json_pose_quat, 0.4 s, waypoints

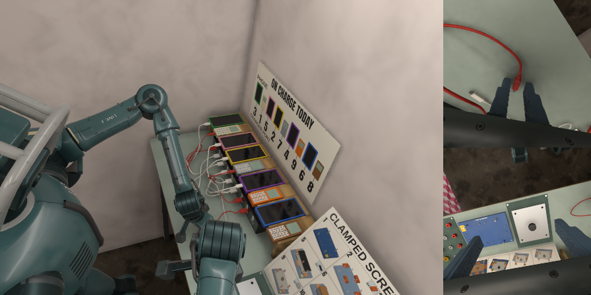R 362 -206 268, 0 0 -100, 0 100 0, 110. L 445 105 20, 29 18 -94, -54 84 -1, 21. Base. Camera 257 -405 866, 30 68 -67, 94 -33 9
{"right": {"position": [0.362, -0.206, 0.268], "rotation": [0.000, 0.000, 1.000, 0.000], "gripper": 0.110}, "left": {"position": [0.445, 0.105, 0.020], "rotation": [0.165, -0.280, 0.945, 0.046], "gripper": 0.021}, "base": [0.000, 0.000, 0.000]}

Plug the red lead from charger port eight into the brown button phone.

{"left": {"position": [0.444, 0.104, 0.013], "rotation": [0.166, -0.280, 0.945, 0.045]}}
